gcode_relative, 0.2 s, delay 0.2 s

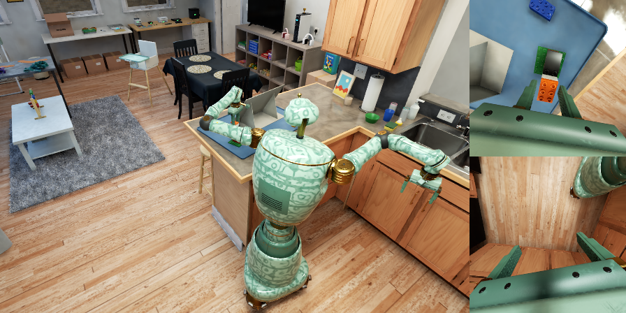R 207 -567 181, 0 0 -100, 0 100 0, 110. L 276 537 163, 1 0 -100, -100 -3 -1, 43. Base. Camera -1041 -422 1098, 64 47 -60, 59 -80 0

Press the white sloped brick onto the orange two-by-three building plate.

T2 G91 G1 X0.2 Y0.1 Z14.4 A0.0 B0.0 C0.5 S42.6
